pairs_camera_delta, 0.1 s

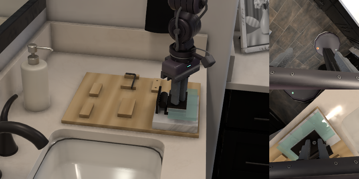R 119 24 1229, -3 87 49, -68 34 -65, 19. L 397 121 523, -3 87 49, -51 -43 74, 110. Base. Camera 697, 3 -87 -49

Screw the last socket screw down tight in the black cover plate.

R: position x=+0 y=+0 z=+0 rotation rx=+0.0 ry=+0.1 rz=+0.1 grip=-19 | L: position x=+0 y=+0 z=+0 | base forward=+0 left=+0 turn_left=+0.0
